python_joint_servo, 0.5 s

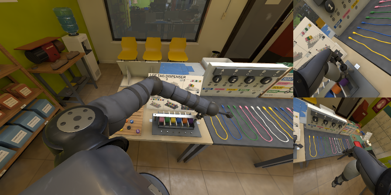R joints 110 54 -73 103 -99 95 -133, 533 -256 505, 0 0 -100, 100 0 0, 96, tips 15 -12 123, 21 106 124, 4 106 125, -13 107 122, -28 104 102. L joints 76 17 -100 75 42 -74 98, 644 84 99, 0 0 -100, -90 -43 0, 16, tips 16 -26 124, 15 -68 125, 6 -45 62, -10 -43 56, -22 -41 52. Torso joints 767. Base. Head 46 45. Camera 107 58 681, 49 50 -71, 72 -70 0
right.servo_j([1.921, 0.951, -1.275, 1.801, -1.724, 1.661, -2.322])
right.gripper.move(0.096)
right.move_thumb(0.015, -0.012, 0.123)
right.move_index(0.021, 0.106, 0.124)
right.move_middle(0.004, 0.106, 0.125)
right.move_ring(-0.013, 0.107, 0.122)
right.move_little(-0.028, 0.104, 0.102)
left.servo_j([1.330, 0.293, -1.753, 1.308, 0.729, -1.292, 1.704])
left.gripper.move(0.016)
left.move_thumb(0.016, -0.026, 0.124)
left.move_index(0.015, -0.068, 0.125)
left.move_middle(0.006, -0.045, 0.062)
left.move_ring(-0.010, -0.043, 0.056)
left.move_little(-0.022, -0.041, 0.052)
torso.move(0.767)
base.move(0.000, 0.000, 0.000)
head.move(0.802, 0.794)

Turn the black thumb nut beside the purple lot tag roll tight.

right.servo_j([1.921, 0.951, -1.275, 1.801, -1.724, 1.661, -2.323])
left.servo_j([1.328, 0.356, -1.752, 1.413, 0.708, -1.327, 1.742])
left.gripper.move(0.018)
left.move_thumb(0.015, -0.024, 0.124)
left.move_index(0.015, -0.070, 0.125)
left.move_middle(0.006, -0.043, 0.071)
left.move_ring(-0.010, -0.041, 0.061)
left.move_little(-0.021, -0.039, 0.057)
head.move(0.799, 0.794)
